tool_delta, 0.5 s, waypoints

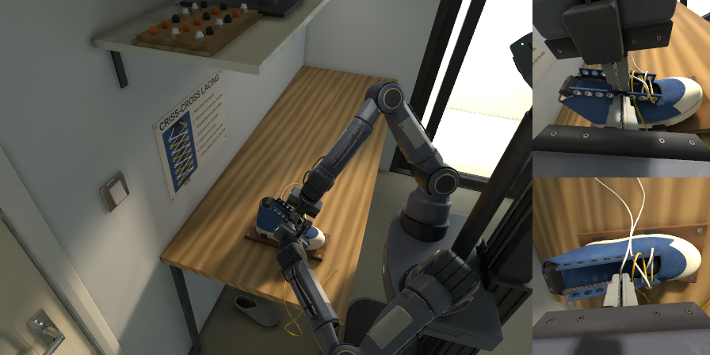R 101 915 848, -33 93 13, 87 36 -33, 4. L 87 922 817, 5 41 91, 78 56 -29, 2. Base. Camera 1047, 0 65 76, 100 0 0

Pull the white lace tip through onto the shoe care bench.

R508500497500500500509 L496499493500500500501 B500500500
